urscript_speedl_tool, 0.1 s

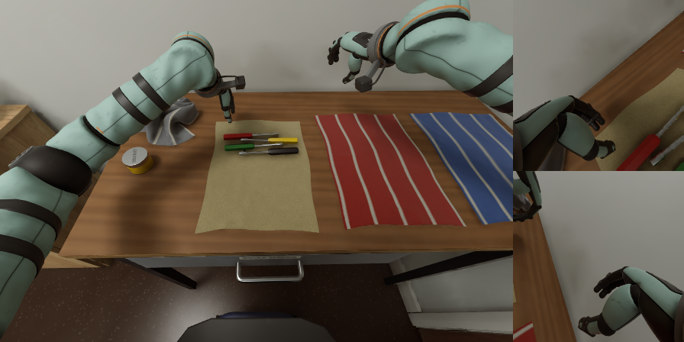R 193 238 464, 5 89 46, -45 -39 80, 43, tips 13 11 104, 18 67 105, 3 68 105. L -72 353 448, 17 98 -8, 0 -9 -100, 27, tips 13 -19 105, 18 -60 105, 4 -59 105. Base. Head 0 39. Camera 525, 0 81 59, 100 0 0

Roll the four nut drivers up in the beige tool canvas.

speedl(in_tool([0.019, -0.124, 0.038, 0.82, 0.78, 0.95]), a=5) # right
rq_move(117) # right
set_thumb([0.000, 0.000, 0.000]) # right
set_index([0.000, 0.000, 0.000]) # right
set_middle([0.000, 0.000, 0.000]) # right
speedl(in_tool([0.000, 0.000, 0.000, 0.00, 0.00, 0.00]), a=5) # left
rq_move(168) # left
set_thumb([0.000, 0.000, 0.000]) # left
set_index([0.000, 0.000, 0.000]) # left
set_middle([0.000, 0.000, 0.000]) # left
set_base([0.000, 0.000, 0.00])
set_head([0.00, 0.00])
